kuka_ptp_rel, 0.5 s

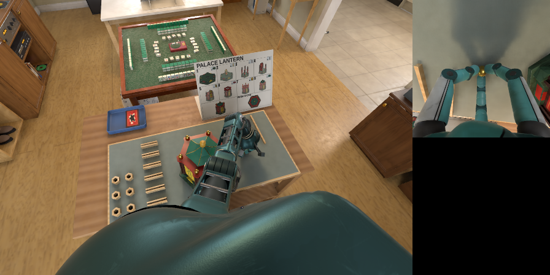R joints 53 38 42 -40 -72 -96, 330 -450 31, 0 0 -100, 60 80 0, 13, tips 0 -13 152, 14 8 152, -12 7 152. Torso joints 753. Base. Head -37 57. Camera 86 -42 835, 43 -33 -84, -60 -80 0

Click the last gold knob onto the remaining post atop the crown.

PTP_REL {A1 0.02, A2 0.19, A3 -0.53, A4 -0.07, A5 0.25, A6 0.20}
GRIP(0.2)
SET_torso({t1 47.9})
